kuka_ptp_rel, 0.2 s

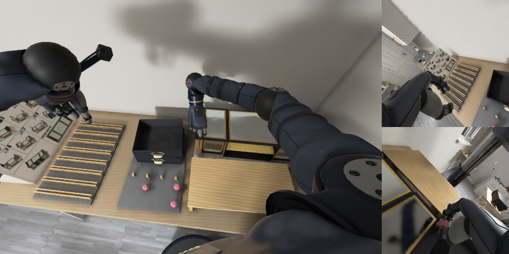R joints 62 32 -77 55 93 -101 -140, 519 -269 205, 6 -2 -100, -95 30 -7, 20, tips 15 29 124, 24 64 125, 6 65 125, -10 43 56, -22 42 51. L joints 99 28 -92 110 63 -103 107, 530 101 475, 0 0 -100, -87 -50 0, 29, tips 15 -25 124, 24 -68 125, 7 -69 125, -10 -40 66, -21 -39 60. Torso joints 923. Base. Head -25 52. Camera 118 -31 827, 56 -26 -79, -43 -90 0

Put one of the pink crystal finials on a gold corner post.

R: PTP_REL {A1 -2.90, A2 5.55, A3 3.71, A4 4.88, A5 6.14, A6 9.11, A7 19.85}
R: GRIP(5.2)
L: PTP_REL {A1 0.13, A2 0.10, A3 0.11, A4 -0.01, A5 0.14, A6 -0.04, A7 -0.14}
L: GRIP(29.0)
SET_torso({t1 -1.5})
